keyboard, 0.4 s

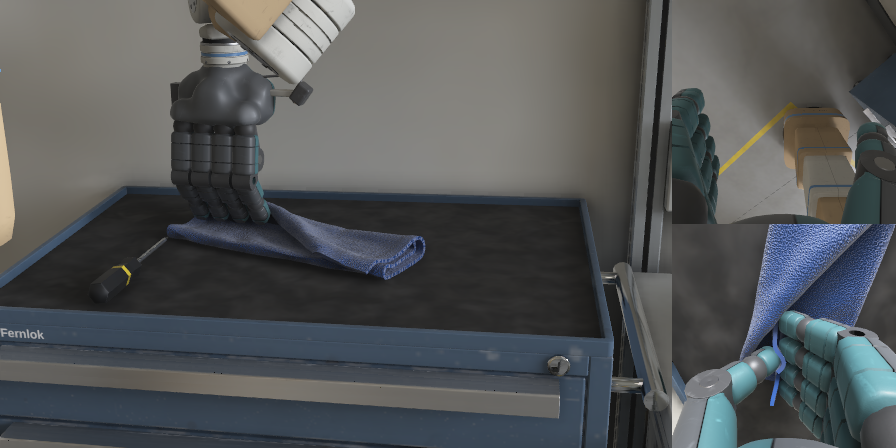R -146 368 1195, -1 100 -4, -35 -4 -94, 0, tips 0 -17 180, 43 5 184, 14 5 184, -14 5 184, -43 5 184. L -933 310 863, 0 100 0, 82 0 57, 156, tips 0 97 180, 43 -93 183, 14 -93 183, -14 -93 183, -43 -93 183. Camera 407, -1 32 95, 100 3 0

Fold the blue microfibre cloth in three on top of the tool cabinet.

R> r23 w17 i2 l1
